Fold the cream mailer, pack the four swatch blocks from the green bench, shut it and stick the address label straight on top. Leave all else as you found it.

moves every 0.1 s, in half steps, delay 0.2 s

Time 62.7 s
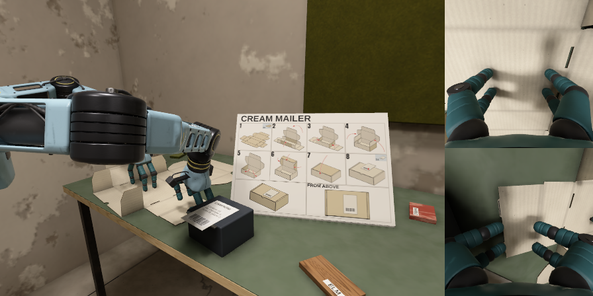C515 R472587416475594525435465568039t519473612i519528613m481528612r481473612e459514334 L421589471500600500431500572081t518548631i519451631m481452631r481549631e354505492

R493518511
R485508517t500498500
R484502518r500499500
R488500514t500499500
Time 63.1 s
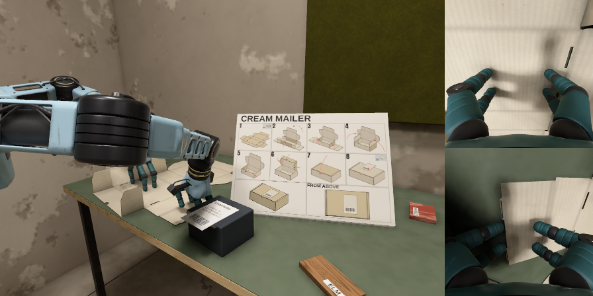C515 R472592417477594524435467568040t519472612i519528613m481528612r481472612e460516336 L421589471500600500431500572081t518548631i519451631m481452631r481551631e354505492

hold
hold
R493502511
R490502513
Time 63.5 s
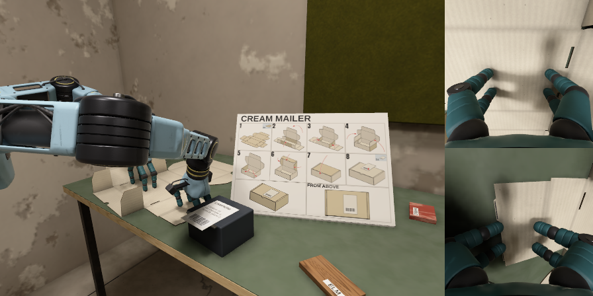C515 R471592418477594525435466568040t519472612i519528613m481528612r481472612e460516336 L421589471500600500431500572081t518549631i519452631m481453631r481552631e354505492

hold
R490500513
Rt500501499
R492500512r500501499
R492498512
hold
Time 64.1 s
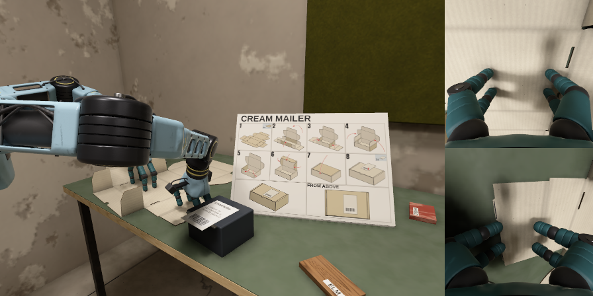C515 R471591418477594524435466568042t519470614i519528613m481528612r481470614e460516337 L421589471500600500431500572081t518549631i519452631m481453631r481552631e354505492

R492496512t500502498r500502498
R492494512t500503498
R492492512
R490492513t500503497r500503497
R490490513t500504497
R490490513
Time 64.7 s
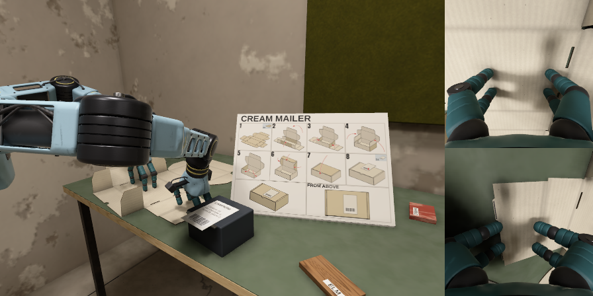C515 R471590418477594524435466568042t519470614i519528613m481528612r481471613e460516336 L421589471500600500431500572081t518549631i519452631m481453631r481552631e354505492

R488490514r500503497
R488490514
R488488514t500504497
R487488516
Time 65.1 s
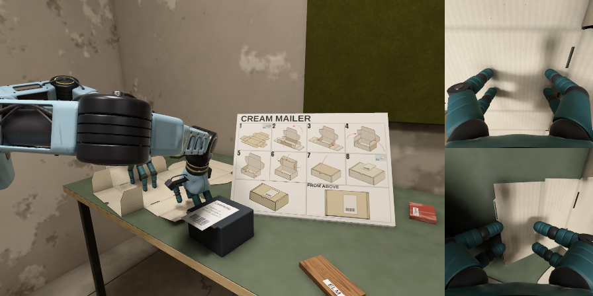C515 R470589418477594524435466568041t519471613i519528613m481528612r481471613e460515336 L421589471500600500431500572081t518549631i519452631m481453631r481552631e353505493

R485486517
R485486517r500502498
R483482521
R479476525t500502498
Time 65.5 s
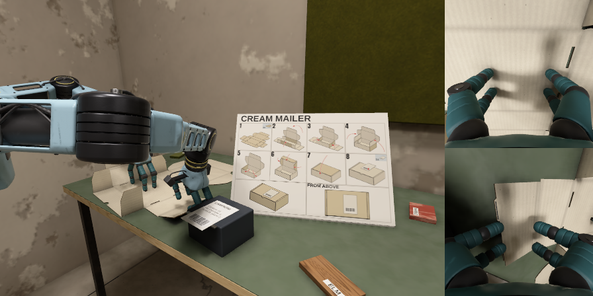C515 R470586419477594524435467568040t519472612i519528613m481528612r481472612e460515336 L421589471500600500431500572081t518549631i519452631m481453631r481552631e353505493

R470468534t500502499
R461462544r500501499
R453466553t500501500
R449476555t500500501r500499501
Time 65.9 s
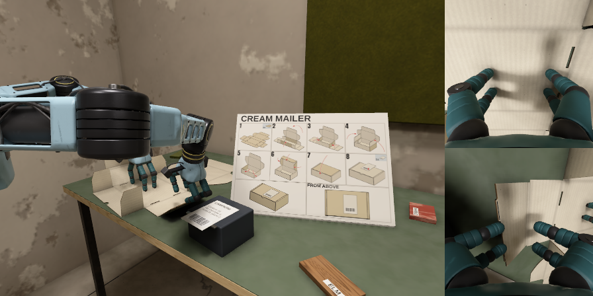C515 R468580421477594524435467568038t519474611i519528613m481528612r481474611e460513336 L421589471500600500431500572081t518549631i519452631m481453631r481552631e353505493

R462492543t500499502r500498502
R479502525t500498503r500497503
Rt500497503
Rt500496504r500495504
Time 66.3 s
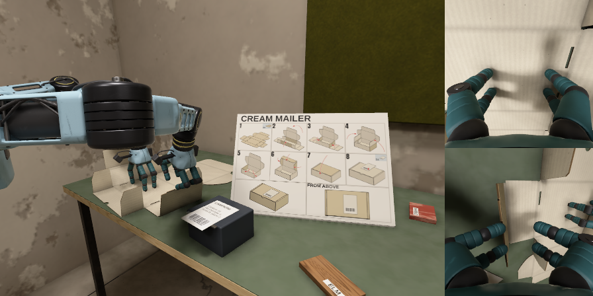C515 R461575428477594524435467569037t519475609i519528613m481528612r481475609e461511341 L421589471500600500431500572081t518548631i519451631m481452631r481551631e354505492

Rt500496504r500495504
Rt500495504r500494504
Rt500495504r500494504
R500504503t500495504r500494504
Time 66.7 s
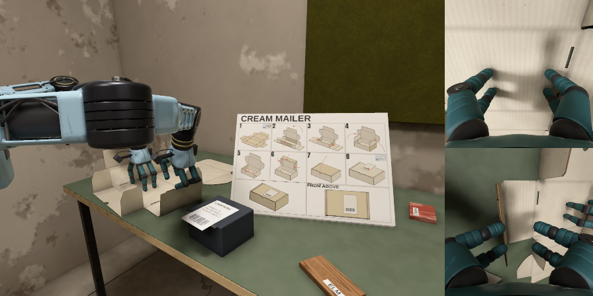C515 R461574428477594524435467568038t519474611i519528613m481528612r481474611e461511341 L421589471500600500431500572081t518548631i519451631m481452631r481551631e354505492

R505490496t500495504
R524494479r500495503
R547510453
R561542439t500502499r500501499
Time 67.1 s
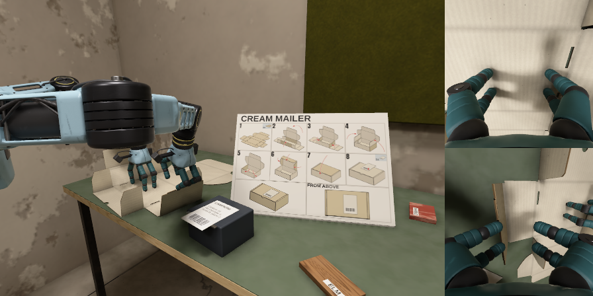C515 R462573427477594524435467568042t519470614i519528613m481528612r481470614e461511341 L421589471500600500431500572081t518549631i519452631m481452631r481552631e354505492

R557576443t500503498r500503498e494518469
R531590468t500503498e497518490
R500580503
R472556532t500501499r500501499
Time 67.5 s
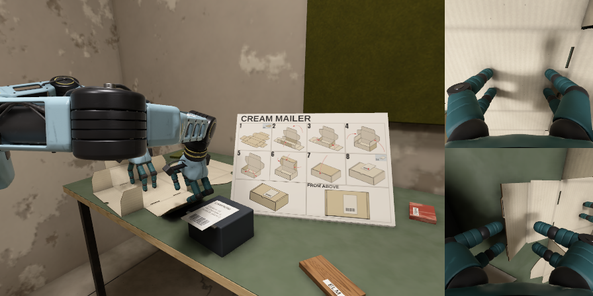C515 R471581418476594525435465568041t519471614i519528613m481528612r481471614e460513335 L421589471500600500431500572081t518549631i519452631m481453631r481552631e354505492

R454530549
R451498551
R454462549
R458436546
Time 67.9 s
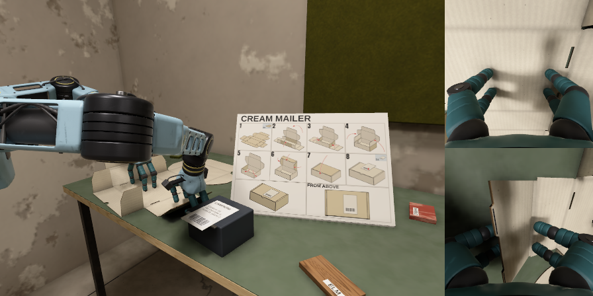C515 R465590424476594525435466568040t519472612i519528613m481528612r481472613e461516340 L421589471500600500431500572081t518549631i519452631m481453631r481552631e354505492

R458424546498500497500
R453428550493500495500
R448436557491500492500
R441448564489500489500
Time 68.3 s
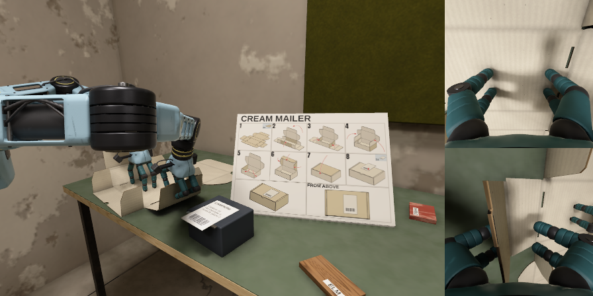C515 R458579431478595523435468569040t519472613i519528613m481528612r481472613e461512344 L421589471500600500431500572081t518549631i519452631m481453631r481552631e354505492

R435462569486500486500e497466589
R432478572484500487500e490466600
R432496575486500488500
R443504560491500492500
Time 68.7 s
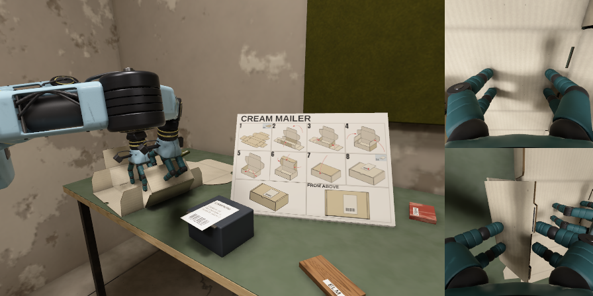C515 R449571441484597517433477571040t519472612i519528613m481528612r481472612e462508354 L421589471500600500431500572081t518549631i519452631m481453631r481552631e354505492

R469504535495500494500
R503502500500500500500
R534498465504500505500t500499501
R557496442508500507500
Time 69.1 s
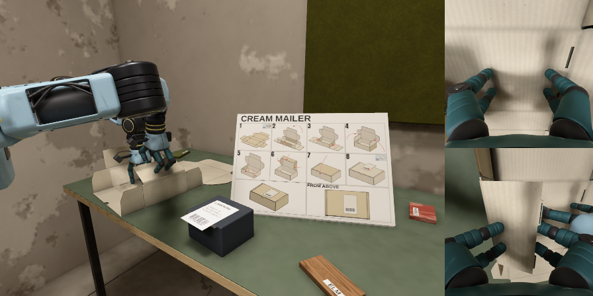C515 R441570449490599511432485572040t519473612i519528613m481528613r481472612e459504369 L421589471500600500431500572081t518549631i519452631m481452631r481552631e354505492

R568502431508500507500
R571500429
R571488429
R555458444496500498500
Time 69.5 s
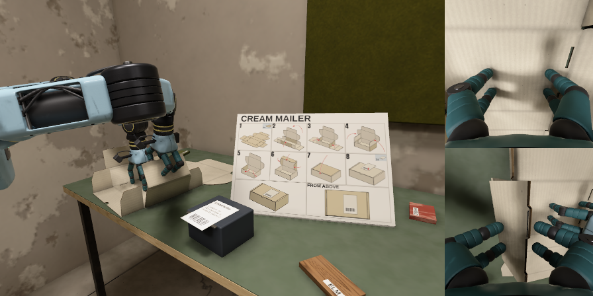C515 R452569438487598515433480571041t519472613i519528613m481528612r481472612e461505355 L421589471500600500431500572081t518549631i519452631m481452631r481552631e354505492

R529420469492500493500
R493410485488500492500
R458430482488500492500
R430468466487500490500e494472487
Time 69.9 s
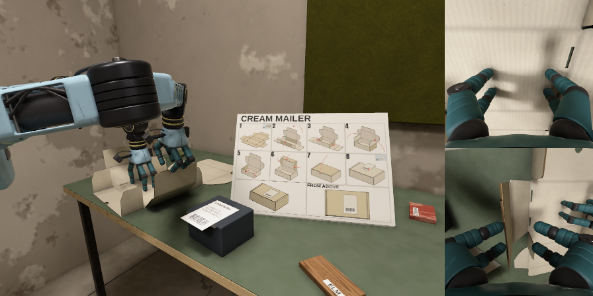C515 R458561431488598514432482571041t519472613i519528613m481528612r481472612e461504348 L421589471500600500431500572081t518549631i519452631m481453631r481552631e354505492

R411502448487500490500e496482475
R399522434487500490500e496490472
R393532429488500492500e497498477
R398544438489500493500e498500494
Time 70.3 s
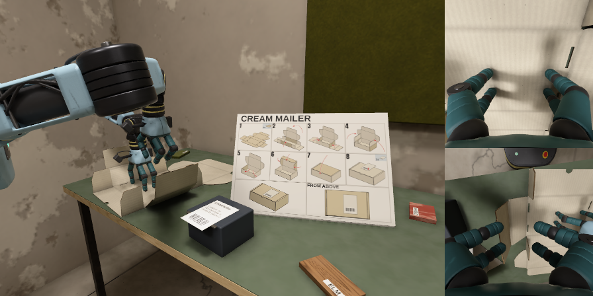C515 R446555424495600507432491572041t519472613i519528613m481528612r481472612e460499346 L421589471500600500431500572081t518549631i519452631m481453631r481552631e354505492

R406558462491500495500
R423574487
R442588513e504506563
R458594521497498502500e486448582
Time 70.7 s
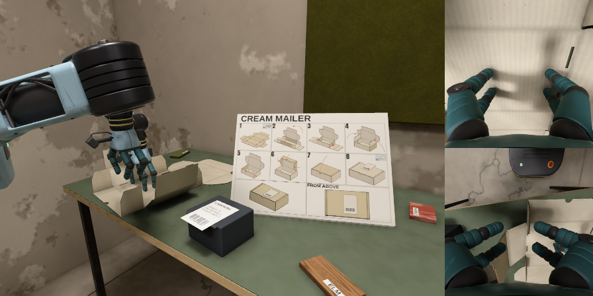C515 R430563415500600502432499573041t519472613i519528613m481528612r481472612e460499344 L421589471500600500431500572081t518549631i519452631m481453631r481552631e354505492

R477592516e459386596
R498570507500500500500e446376583
R510538500e459418548
R510514500502502499500
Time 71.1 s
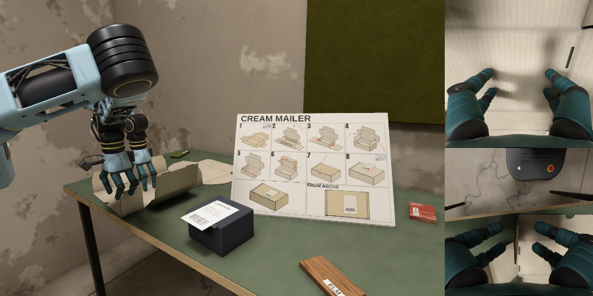C515 R422581417499600499431500572041t519472613i519528613m481528612r481472612e456486362 L421589471500600500431500572081t518549631i519452631m481452631r481552631e354505492

hold
hold
hold
Rm500495504r500505504
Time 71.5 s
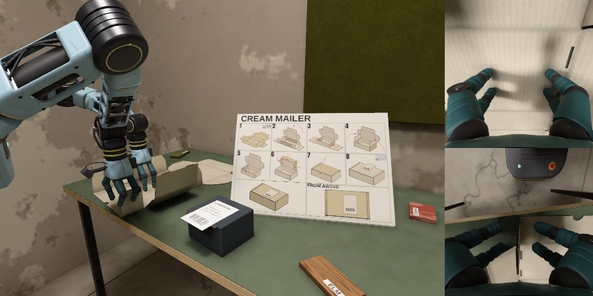C515 R423582417500600500431500573041t519472613i519528613m481528612r481472612e453482364 L421589471500600500431500572081t518549631i519452631m481452631r481552631e354505492

hold
Rm500492501r500508501
Rm500488495r500512495
Rm500488495r500512495
Rm500488494r500512494
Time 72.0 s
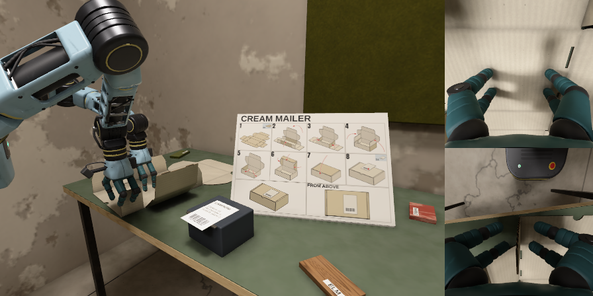C515 R423582417500600500431500573041t519472613i519528613m481522615r481478615e453482364 L421589471500600500431500572081t518549631i519452631m481452631r481552631e354505492

Rm500489493r500511493
Rm500490493r500511493
Rm500491493r500510493
Rm500491492r500510492
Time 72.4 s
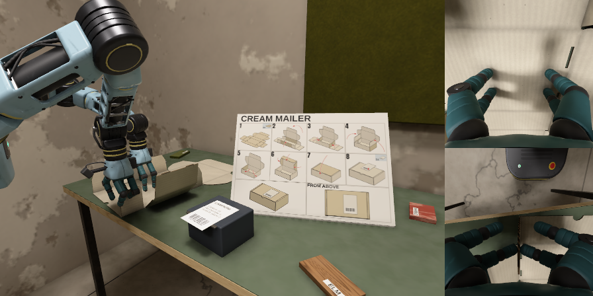C515 R423582417500600500431500573041t519472613i519528613m481508607r481492608e453482364 L421589471500600500431500572081t518549631i519452631m481452631r481552631e354505492

Rr500509492
Rm500491492
Rr500509492
hold
hold
hold
R500498500
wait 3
R511492511
R523486523
R532484534
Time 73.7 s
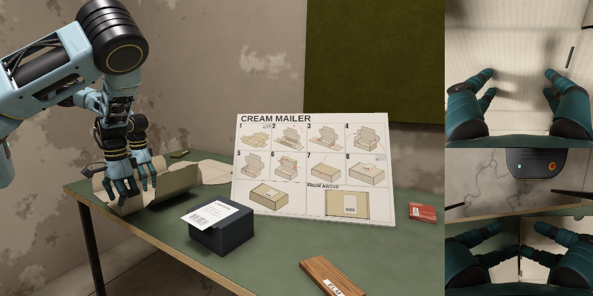C515 R423582417500600500431500573041t519472613i519528613m481507607r481493607e453482364 L421589471500600500431500572081t518549631i519452631m481452631r481552631e354505492

R534486537
R538492539
R538498539
R540504537
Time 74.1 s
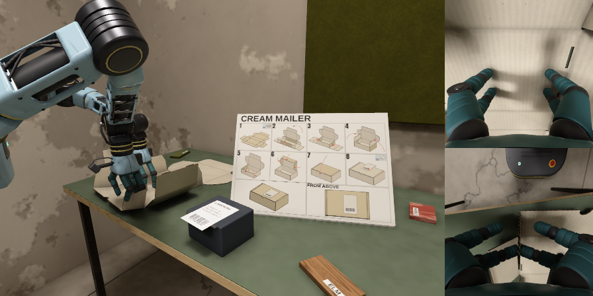C515 R427580421500600500431500573041t519472613i519528613m481507606r481494607e453482364 L421589471500600500431500572081t518549631i519451631m481452631r481552631e354505492

R537510537
R537516537
R536522535
R534528534
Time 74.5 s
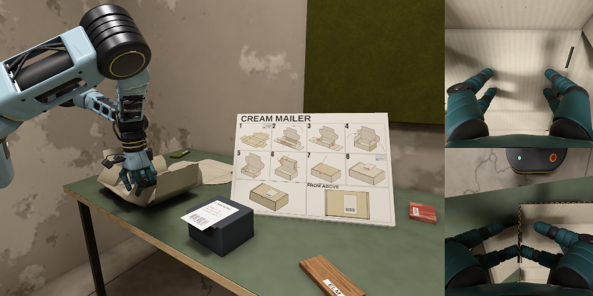C515 R434580427500600500431500573041t519472613i519528613m481507606r481494606e454484366 L421589471500600500431500572081t518549631i519451631m481452631r481552631e354505492

R532532531
R530538528e506534521
R524540524e510542515
R516532518e509534508
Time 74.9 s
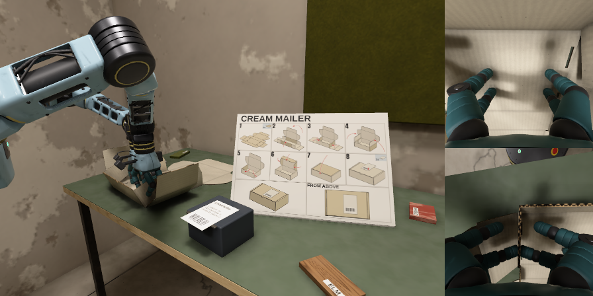C515 R439583432500600500431500573041t519472613i519528613m481507605r481494606e455488370 L421589471500600500431500572081t518549631i519451631m481452631r481552631e354505492

hold
hold
hold
hold
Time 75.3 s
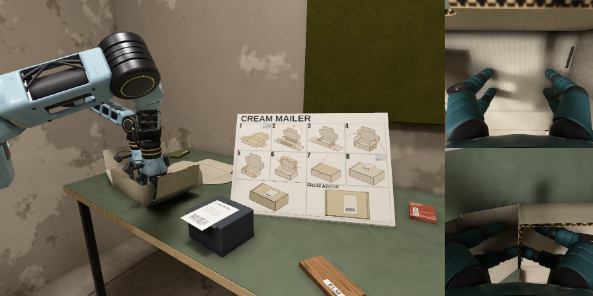C515 R442588435500600500431500573041t519472613i519528613m481507605r481494606e456493372 L421589471500600500431500572081t518549631i519451631m481452631r481552631e354505492

L496480501t500492500i500514500m500513500r500485500
L496434501t500481499i500531497m500529497r500468497
L495390497t500471496i500546490m500546490r500454491
L486368486t500474495i500537486m500537486r500461488e474434503
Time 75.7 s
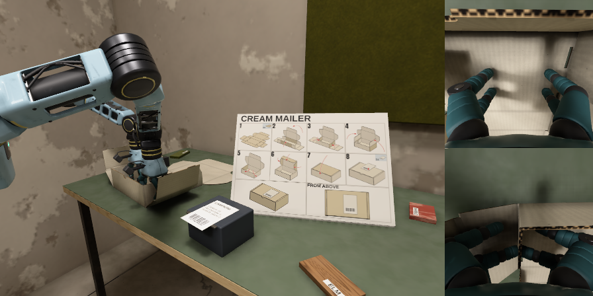C515 R443588436500600500431500573041t519472613i519528613m481507605r481494606e456493372 L421588471500600500431500572072t518545631i519457631m481457631r481545631e354505492

L468380466t500512499i500479500m500480500r500519500e470434501
L470422468
Lt500520501
L492488493
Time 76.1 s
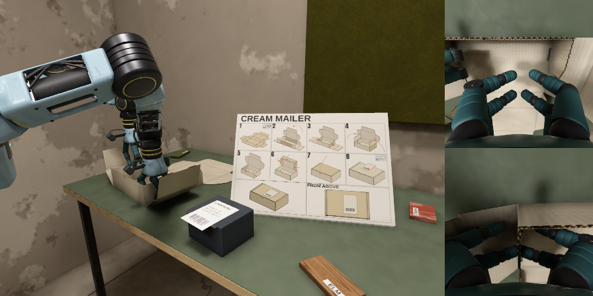C515 R443588436500600500431500573041t519472613i519528613m481507605r481494606e456493372 L418568468501600500431500572033t518530629i519480627m481480627r481520628e349495493

hold
Li500498500
R499498498
hold
hold
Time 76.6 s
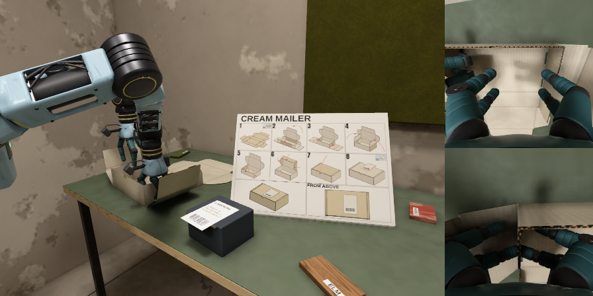C515 R443588436500600500431500573041t519472613i519528613m481507605r481494606e456493372 L417565467500600500431500572069t518543629i519457629m481457629r481543630e347492493

hold
hold
L489488489
L476478476
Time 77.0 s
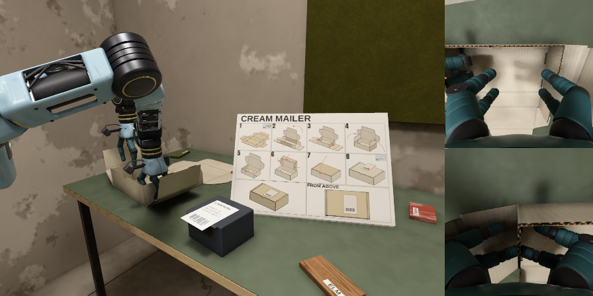C515 R443588436500600500431500573041t519472613i519528613m481507605r481494606e456493371 L417565467500600500431500573069t518543629i519457629m481457629r481543630e347492493

L456480458
L445496447
L454522455
L469540471e501506502
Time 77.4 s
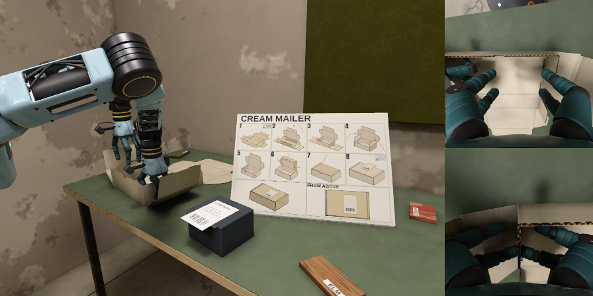C515 R443588436500600500431500573041t519472613i519528613m481507605r481494606e456493371 L411563461501600500431500572069t518543629i519457629m481457629r481543630e344489494

L486536486
hold
hold
hold
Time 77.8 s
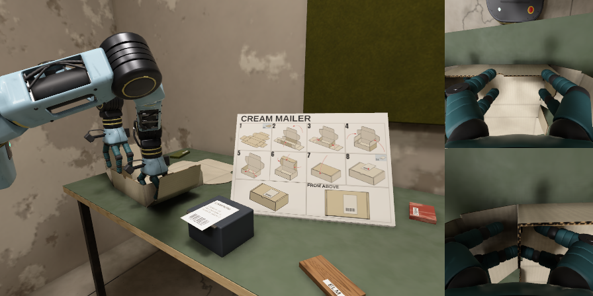C515 R443588436500600500431500573041t519472613i519528613m481507605r481494606e456493371 L407568457500600500431500572069t518543629i519457629m481457629r481543630e344490494

hold
hold
hold
L497498500
L494498499
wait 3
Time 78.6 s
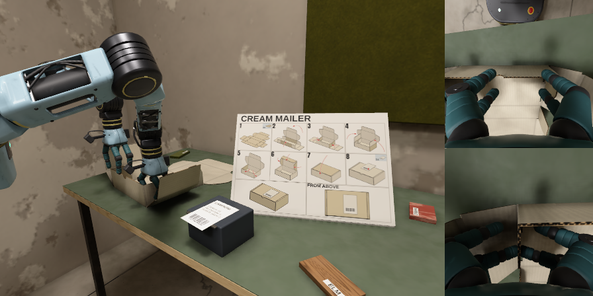C515 R443588436500600500431500573041t519472613i519528613m481507605r481494606e456493371 L407568457500600500431500573069t518543629i519457629m481457629r481543630e344490494

L500530500
L500562500
L500594500
L498606501e527548499
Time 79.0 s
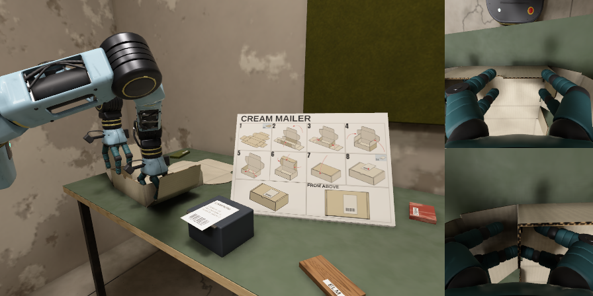C515 R443588436500600500431500573041t519472613i519528613m481507605r481494606e456493371 L407569457500600500431500573069t518543629i519457629m481457629r481543630e344490495

L498592501e523540497
L500568500
L500544500498500501500
L500528500495500504500
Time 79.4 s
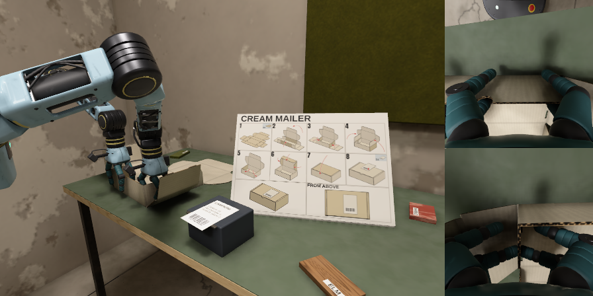C515 R443588436500600500431500573041t519472613i519528613m481507605r481494606e456493371 L407585457500600500431500572069t518543629i519457629m481457629r481543630e349498495

L500518503492500509500
L500516503487500513500
L501516504484500515500
L501516504484500515500m500498501r500499501
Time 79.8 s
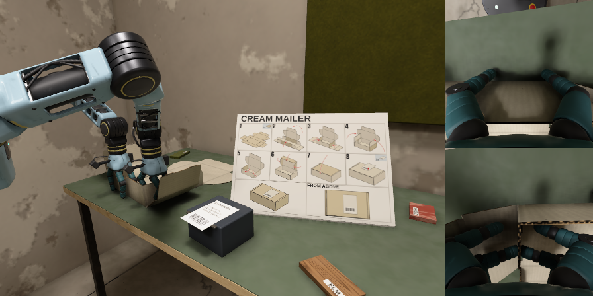C515 R443587436500600500431500573041t519472613i519528613m481507605r481494606e456493372 L407590457498600498431500573069t518543629i519457629m481458628r481544629e350501494

L500518503487500513500m500498502
Lr500498502
R497502500 Lt500501500
hold
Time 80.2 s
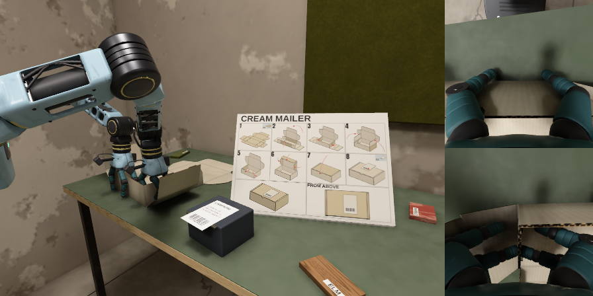C515 R443588436500600500431500573041t519472613i519528613m481507605r481493606e456493372 L407589458491599491431500572069t518543629i519457629m481458628r481544628e350504495

Lm500497502
Lr500497502
Rm500496497r500505497
Rm500500501r500500501 Lm500496502
Rt500497503i500504503m500502500r500498500 Lr500497502
Rt500493506i500507506m500504500r500496500
R509500508t500492506i500508506m500513501r500487500 Lr500496502
R527498527t500497501i500501500m500520505r500479504 Lm500495501
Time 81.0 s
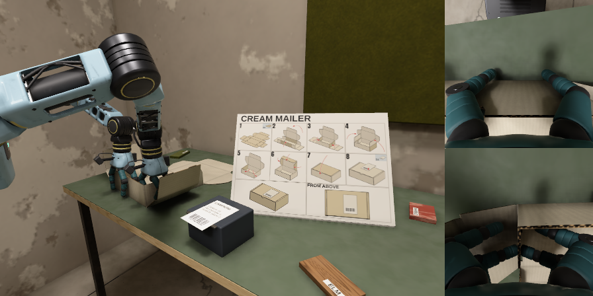C515 R443588436500600500431500573042t519471613i519529613m481508606r481492607e456493372 L407589458492599491431501572070t518543629i519457629m481458629r481544629e350504495

R544494542t500500499i500494495m500516505r500483505 Lr500496502
R551494551t500503498m500509504r500490504
R555494553t500506495
R555494553r500499501 Lm500495501
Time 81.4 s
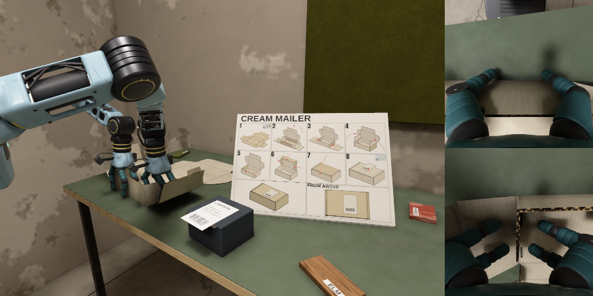C515 R446587439500600500431500573051t519465617i519532616m481524610r481475610e456495374 L407589458491599491431500572070t518543629i519457629m481458629r481544629e350504495

R555492553t500504497m500501501 Lr500496502
R555492553 Lm500494501
R555492553 Lt501501501
R555494553
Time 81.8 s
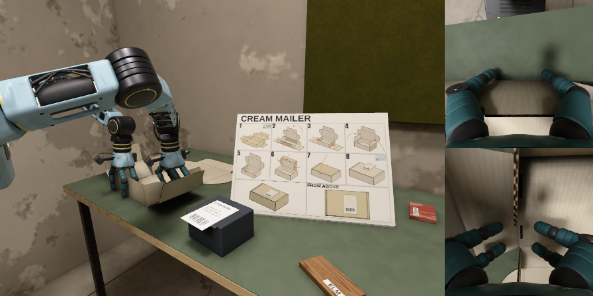C515 R455586448499600500431500573041t519472613i519528613m481528612r481472612e454499379 L407589458491599491431500572070t518543629i519457629m481458629r481544629e350504495

R555494553
R555494553
R545494544 Lt500500499r500496501
R527496527 Lt499500499m500494501
